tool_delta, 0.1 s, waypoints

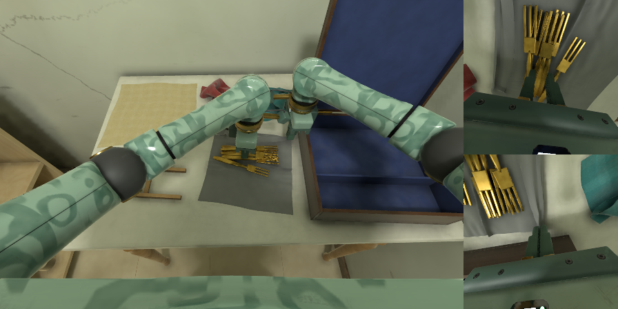R 176 535 404, 0 100 -1, 0 1 100, 2. L 38 532 345, 0 100 1, -11 1 -99, 20. Base. Head 0 58. Camera 566, 0 85 53, 100 0 0

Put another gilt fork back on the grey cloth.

R500500500500500500501 L500500495499500500500 B500500500 E502500
